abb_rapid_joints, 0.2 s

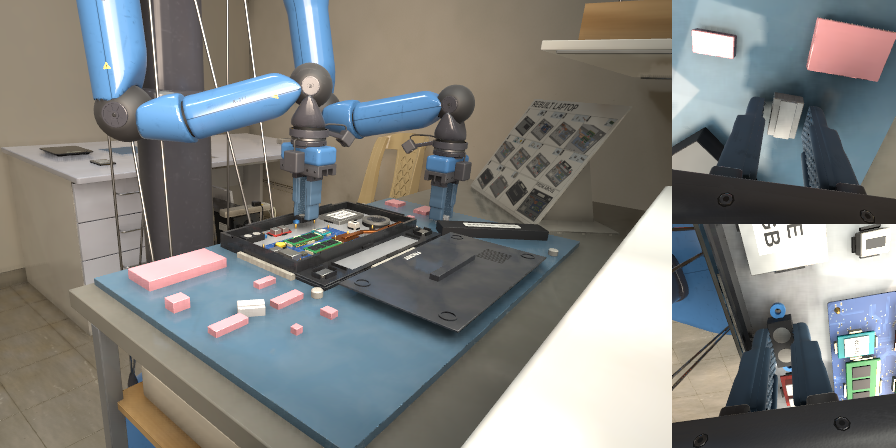R joints -43 -4 112 0 -108 132, 315 8 48, 0 0 -100, 100 2 0, 17. L joints 9 4 99 0 -103 -9, 453 277 27, 0 0 -100, 0 100 0, 32. Torso joints 751. Base. Camera 879 -573 277, -62 73 -30, 75 66 5
T_ROB_R: MoveAbsJ [-43.4,-4.1,111.8,0.2,-107.7,132.5], vmax, fine, tool0;
T_ROB_R: g_MoveTo 16.8;
T_ROB_L: MoveAbsJ [9.3,3.6,99.4,0.0,-103.0,-9.4], vmax, fine, tool0;
T_ROB_L: g_MoveTo 31.9;
Set_torso [750.7];
Set_base [0.0,0.0,0.0];

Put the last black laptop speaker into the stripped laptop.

T_ROB_R: MoveAbsJ [-43.4,-4.3,110.9,0.2,-106.6,132.5], vmax, fine, tool0;
T_ROB_R: g_MoveTo 0.0;
Set_base [-0.1,0.1,0.0];
